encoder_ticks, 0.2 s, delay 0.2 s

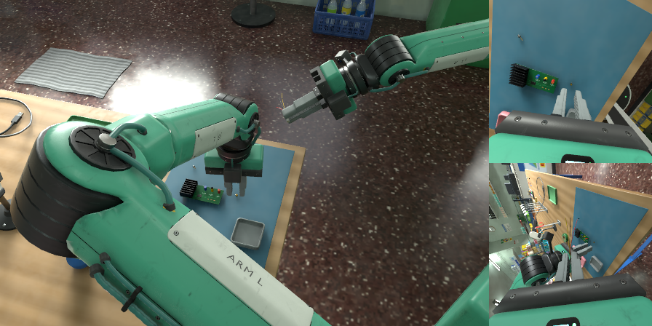R joints 89 53 -90 122 -105 30 -74, 571 -66 178, 42 76 -50, -25 -43 -87, 5. L joints 113 18 -128 98 -68 59 21, 579 72 39, -1 0 -100, -70 -71 1, 16. Torso joints 593. Camera 167 387 722, 51 -42 -76, -64 -77 0
3063,2655,1021,3436,857,2394,1204,5,3337,2256,595,3159,1269,2722,2292,16,593

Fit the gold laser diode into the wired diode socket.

3063,2655,1021,3436,857,2394,1204,0,3330,2254,593,3156,1265,2717,2293,16,593
